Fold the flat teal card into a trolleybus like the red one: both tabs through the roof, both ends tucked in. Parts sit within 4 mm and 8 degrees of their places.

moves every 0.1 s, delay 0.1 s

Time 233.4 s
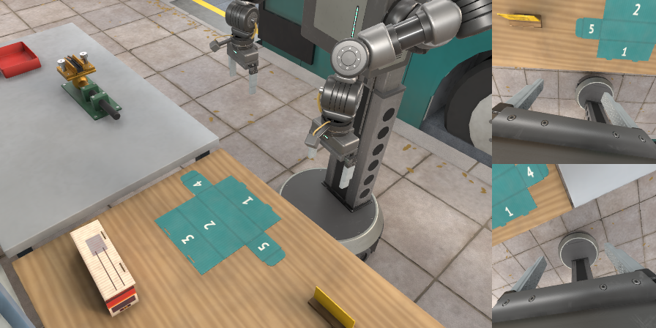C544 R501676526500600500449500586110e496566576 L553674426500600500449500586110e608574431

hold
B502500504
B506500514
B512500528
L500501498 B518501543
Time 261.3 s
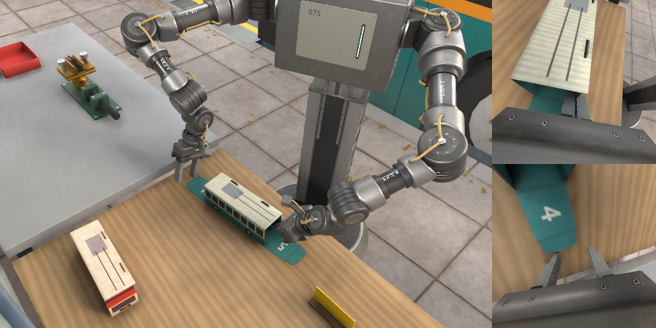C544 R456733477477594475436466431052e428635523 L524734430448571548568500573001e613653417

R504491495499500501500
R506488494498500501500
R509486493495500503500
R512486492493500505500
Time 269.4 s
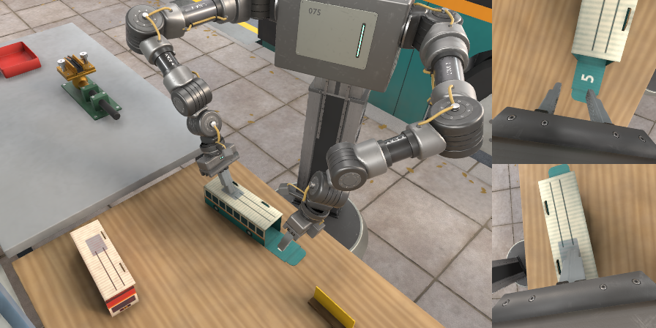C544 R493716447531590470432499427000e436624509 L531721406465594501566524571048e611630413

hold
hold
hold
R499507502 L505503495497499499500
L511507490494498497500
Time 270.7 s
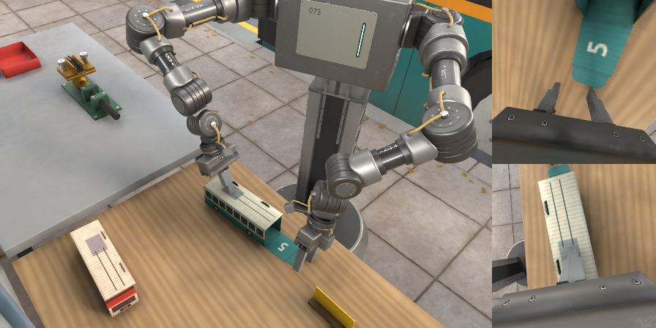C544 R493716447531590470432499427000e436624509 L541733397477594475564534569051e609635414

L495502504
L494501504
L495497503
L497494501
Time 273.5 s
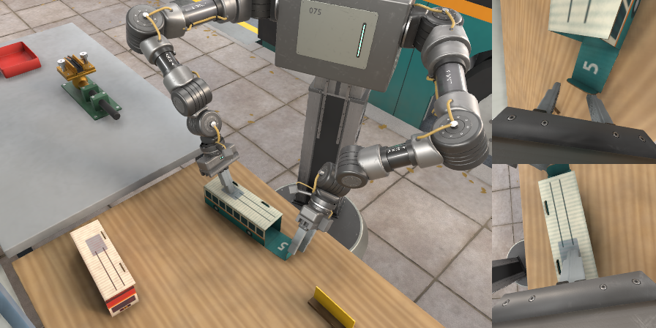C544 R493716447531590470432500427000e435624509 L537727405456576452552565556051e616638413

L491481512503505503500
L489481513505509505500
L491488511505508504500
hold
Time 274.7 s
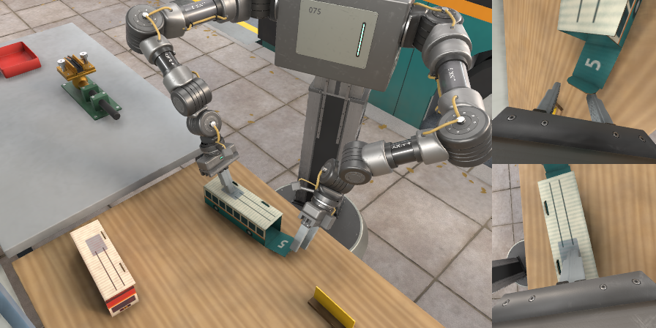C544 R493716447531590470432499427000e436623509 L538727404456577453552564556051e619638413

L494509503
L493501505
L495492505
L497487504
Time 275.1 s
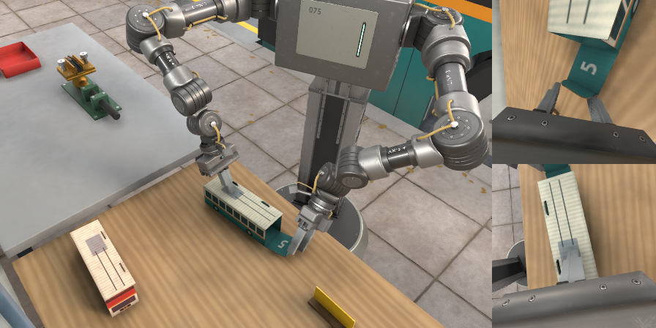C544 R493716447531590470432500427000e436623509 L536728406456577453552564556051e617639413

L497485505501502501500
L495486505502504502500e506488496
L494486506503506503500e507487497
L493488507503506503500
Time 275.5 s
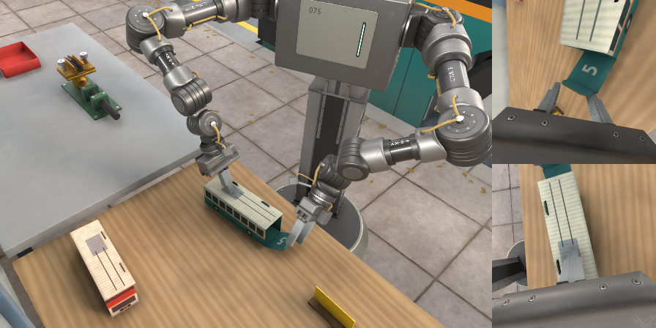C544 R493716447531590470432500427000e436624509 L535722408452576457553564555051e618635412

L494492505502504502500
hold
hold
hold
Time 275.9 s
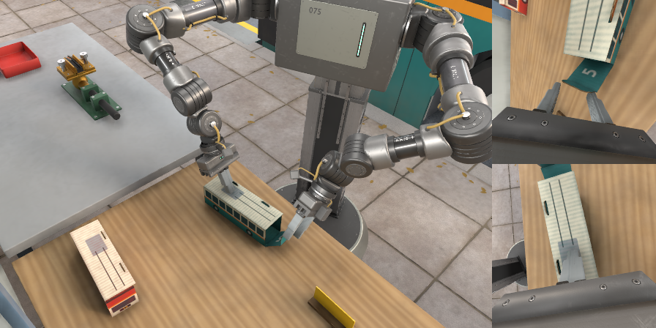C544 R493716447531590470432500427000e436624509 L533720410449576460554564554051e619633412

hold
hold
L499502498
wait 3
L495497503503505503500
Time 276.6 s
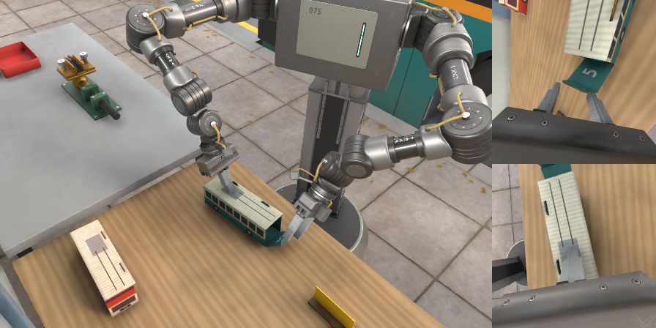C544 R493716447531590470432500427000e436624509 L533720409449576460554564554051e619634412

L490493507505511506500
L490492507503515505500
L493494505499516503500
L493499505495515500500
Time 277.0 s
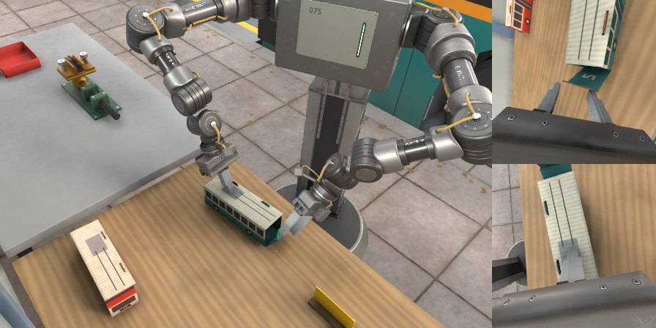C544 R493716447531590470432499427000e436624509 L530717412438574473559566545051e625633411

L493504506492515498500
L493510507489515497500e490501501
L495515506488513496500
L496519504491504494500
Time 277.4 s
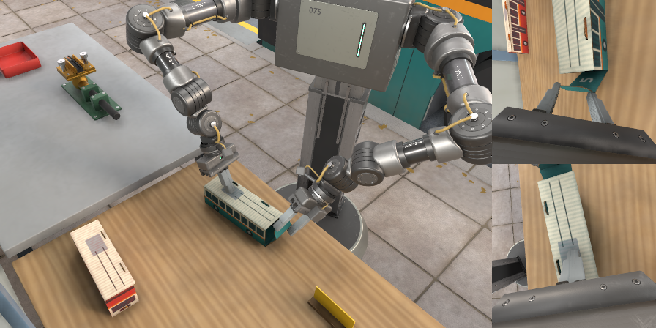C544 R493716447531590470432499427000e436624509 L528720415436573475569569522051e622634412

L497520501494493493497
L497513500498485495509
L497503500501482497500
L495490503503481499500
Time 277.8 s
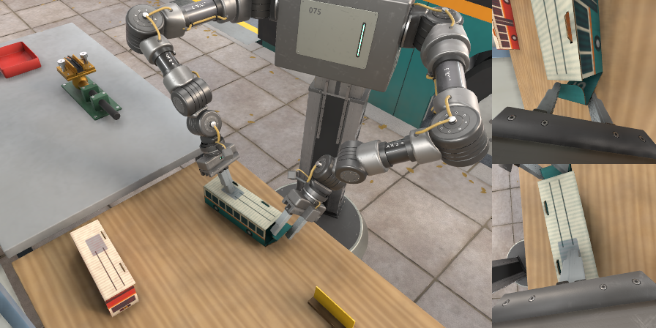C544 R493716447531590470432500427000e436624509 L527724415446576463570565530050e613637413

L493483505502481500500
L491485506500485499500
L491492505499491498500
L492497504499495499500
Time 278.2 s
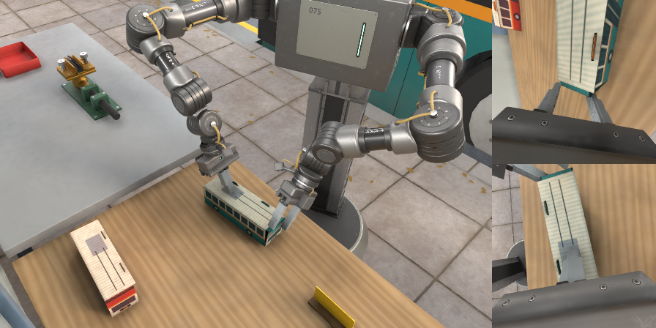C544 R493716447531590470432500427000e436624509 L524719418455576454563564544050e602636416

L494500504
hold
hold
R500501502 L501496497502501502500
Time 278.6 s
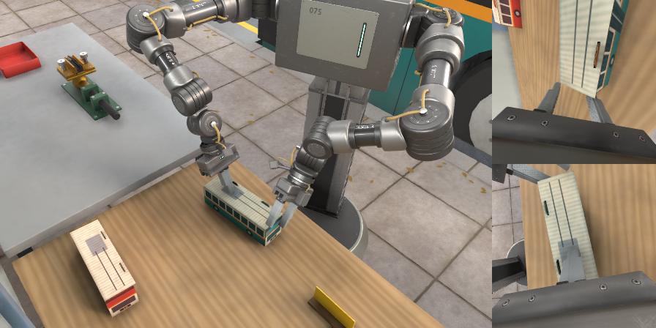C544 R493716447531590470432499427000e436623509 L523719418456576452563564544050e599636417

R499494502501500500520 L505491491504501502514e520490491
R497486503 L506485483507504498500e520477491
R495481506500500500540 L503480480510507492528e512471494
R493480508 L502477479511508488500e505469496
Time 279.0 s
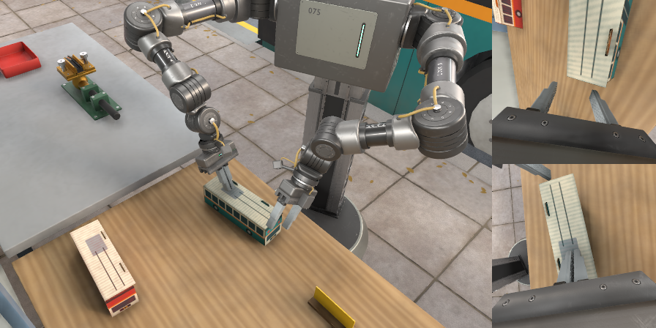C544 R492712449531591471432500427018e434620511 L525714413457582462568557546077e605628414

R492482509500500500540 L503475482511508488522e503472498
R491481507500500500528 L507468484513504493500e510471497
R492482507500500500533 L514463485514500497518
R493481507 L516464489512498500500
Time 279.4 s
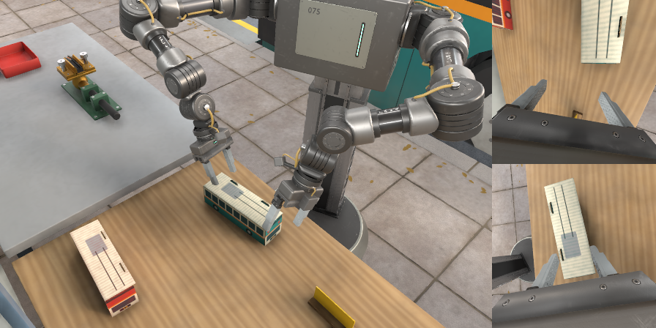C544 R488704452531590471432500427074e432615516 L527701406464591480576541550110e610616413

R494481508500500500525 L514472494509498501500
R493481508 L508485498505498500500
R492483508501500500517
R492486506
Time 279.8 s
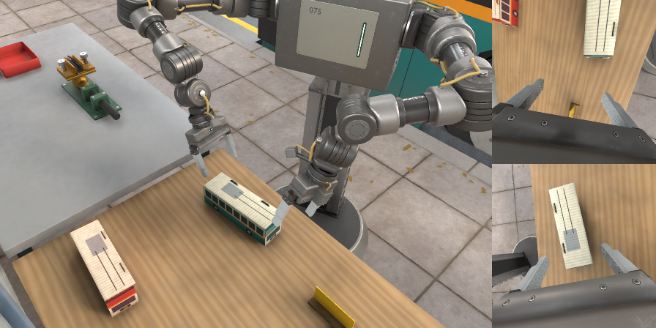C544 R485696455531591471432500427110e429610521 L532693404464593487575537556110e615612412

R495489504
R498494502
hold
L500500500
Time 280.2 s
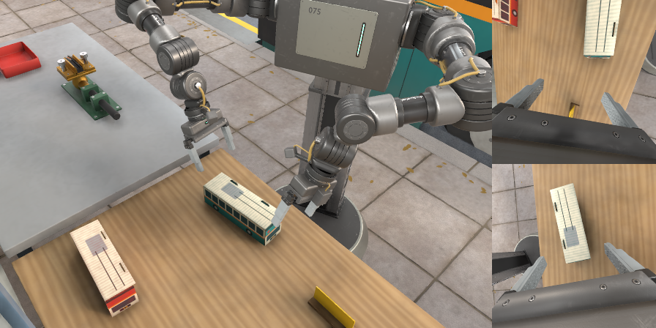C544 R484693456531591471432500427110e429608524 L532693404464593487575536556110e615612412

hold
hold
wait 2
L501499501
hold
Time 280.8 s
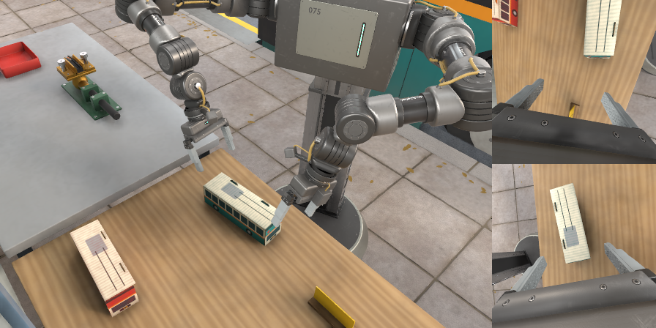C544 R484693456531591471432500427110e429608523 L531693404464593487575536556110e615612412

hold
hold
hold
hold
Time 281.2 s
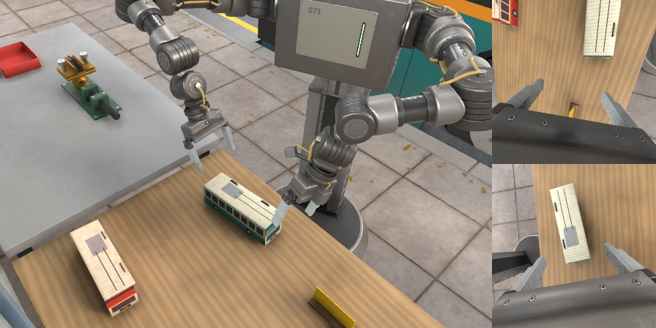C544 R484693456531591471432500427110e429608523 L531693404464593487575537556110e615612412

hold
hold
hold
hold
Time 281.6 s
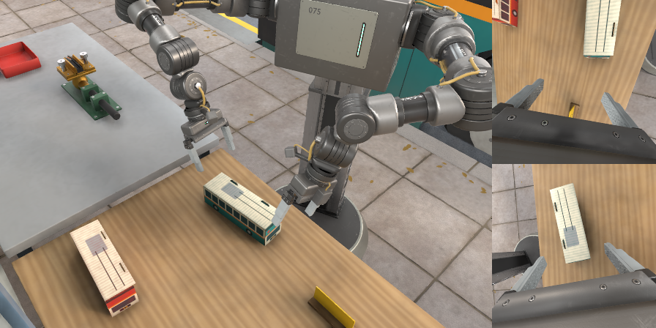C544 R484693456531591471432500427110e429608523 L531693404464593487575536556110e615612412

done
